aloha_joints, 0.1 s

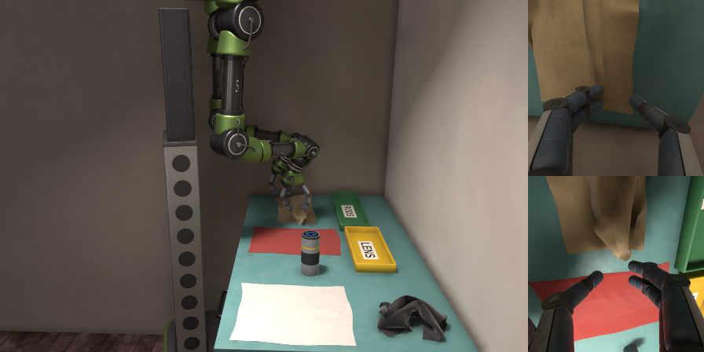R joints -25 -13 98 19 -108 42, 315 -91 881, 17 -5 -98, 95 -25 17, 35, tips 0 -27 145, 12 25 147, -12 25 146. L joints -7 -9 87 -5 -115 -8, 327 198 844, 5 -2 -100, -97 25 -5, 34, tips 0 26 145, 12 -25 147, -12 -25 147. Torso joints 812. Base. Camera -136 -1674 1491, 19 94 -28, 98 -20 -1
[-0.123, -0.158, 1.522, -0.086, -2.004, -0.145, 0.27, 0.000, 0.026, 0.145, 0.012, -0.025, 0.147, -0.012, -0.025, 0.147, -0.435, -0.226, 1.711, 0.340, -1.886, 0.731, 0.27, 0.000, -0.027, 0.145, 0.012, 0.025, 0.147, -0.012, 0.025, 0.146, 0.812, 0.000, 0.000, 0.000]

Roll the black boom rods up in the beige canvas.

[-0.123, -0.162, 1.522, -0.088, -2.005, -0.144, 0.27, 0.000, 0.026, 0.146, 0.012, -0.024, 0.147, -0.012, -0.025, 0.146, -0.444, -0.227, 1.715, 0.345, -1.888, 0.740, 0.28, 0.000, -0.026, 0.145, 0.012, 0.025, 0.146, -0.012, 0.026, 0.147, 0.812, 0.000, 0.000, 0.000]
